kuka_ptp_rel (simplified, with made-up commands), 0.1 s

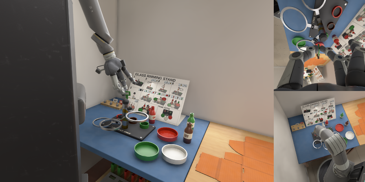R joints 10 15 -23 135 -44 33 24, 351 -294 243, -9 -38 -92, 85 -51 13, 0, tips 0 -13 176, 30 100 173, 0 10 178, -30 107 171. Torso joints 882. Base. Camera -484 -129 499, 92 -26 -29, -26 -96 5

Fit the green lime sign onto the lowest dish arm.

PTP_REL {A1 -0.45, A2 1.68, A3 0.12, A4 -2.91, A5 2.02, A6 4.76, A7 1.95}
